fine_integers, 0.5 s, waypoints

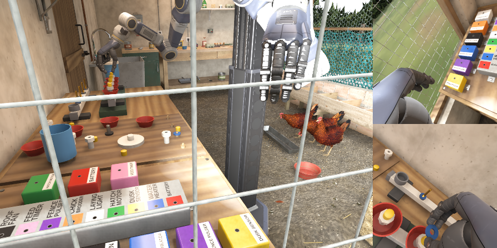R 460 -303 1038, -1 0 -100, 98 -19 -1, 18, tips 15 30 124, 24 63 125, 7 65 125, -11 42 56, -22 42 51. L 322 552 1110, 0 0 -100, -77 -64 0, 96, tips 15 12 123, 21 -106 124, 4 -106 125, -13 -107 122, -28 -104 102. Base. Camera 672 876 1221, -43 -82 -38, -88 47 -2
45958,-30318,103805,-24196,-19937,33,1841,1462,3017,12398,2417,6256,12537,657,6460,12498,-1052,4225,5612,-2203,4179,5127,32173,55156,111044,28451,-13300,-28,9600,1505,1198,12309,2110,-10565,12424,401,-10619,12530,-1254,-10691,12154,-2815,-10436,10223,0,0,0

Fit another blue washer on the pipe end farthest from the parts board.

52065,-47744,101562,-28435,-13347,-73,336,1580,4113,12103,2303,5642,12349,635,6007,12295,-1073,4250,5577,-2165,4175,5127,32171,55137,111021,28458,-13301,-25,9600,1505,1198,12309,2110,-10565,12424,401,-10619,12530,-1254,-10691,12154,-2815,-10436,10223,-12,13,-1
